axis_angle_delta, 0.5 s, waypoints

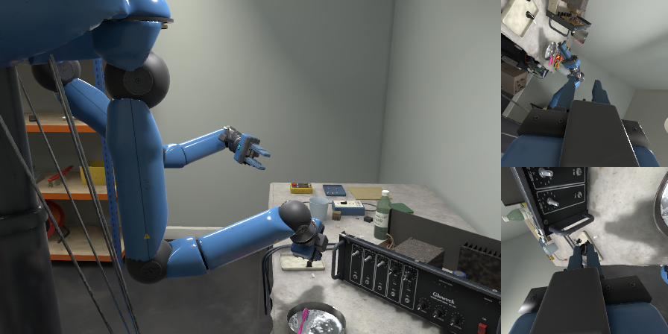R 506 -308 869, 67 22 -71, -69 -18 -70, 13. L 606 3 1038, -17 -97 -17, 27 -21 94, 34. Base. Camera -277 -909 1393, 65 71 -28, 74 -67 0

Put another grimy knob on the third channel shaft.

right position: -1.1 -5.1 0.5; rotation: 0.68 -0.07 -0.73 33.7; gripper: 0.0
left position: 0.0 0.0 0.0
base: 0.0 0.0 0.0
